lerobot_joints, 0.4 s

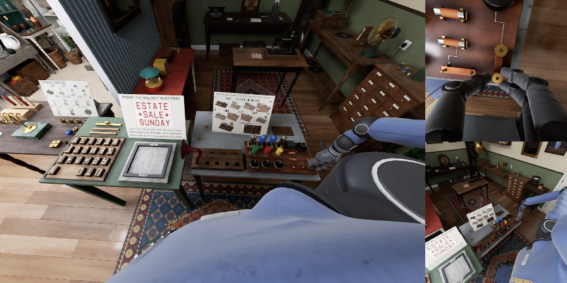R joints 78 108 -117 113 -53 -11 -160, 264 -753 71, 0 0 -100, -34 -94 0, 16, tips 0 -20 177, 15 18 179, -15 18 179. Torso joints 848. Base. Head -20 54. Camera 119 -36 878, 55 -19 -81, -34 -94 -1
{"j1.pos": 78.0, "j2.pos": 108.2, "j3.pos": -116.8, "j4.pos": 113.5, "j5.pos": -53.1, "j6.pos": -11.2, "j7.pos": -159.6, "grip.pos": 10, "thumb_x.pos": 0.0, "thumb_y.pos": -20.5, "thumb_z.pos": 177.2, "index_x.pos": 15.2, "index_y.pos": 17.8, "index_z.pos": 178.7, "middle_x.pos": -15.2, "middle_y.pos": 18.0, "middle_z.pos": 178.6, "t1.pos": 848.1, "forward.pos": 0.0, "left.pos": 0.0, "turn_left.pos": 0.0, "pan.pos": -20.1, "tilt.pos": 54.4}

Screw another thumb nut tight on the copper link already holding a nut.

{"j1.pos": 82.0, "j2.pos": 108.7, "j3.pos": -118.9, "j4.pos": 113.0, "j5.pos": -55.1, "j6.pos": -11.2, "j7.pos": -116.1, "grip.pos": 0, "thumb_x.pos": 0.0, "thumb_y.pos": -13.3, "thumb_z.pos": 174.8, "index_x.pos": 15.2, "index_y.pos": 11.9, "index_z.pos": 176.7, "middle_x.pos": -15.2, "middle_y.pos": 11.0, "middle_z.pos": 176.3, "t1.pos": 847.2, "forward.pos": 0.0, "left.pos": 0.0, "turn_left.pos": 0.0, "pan.pos": -20.0, "tilt.pos": 54.4}
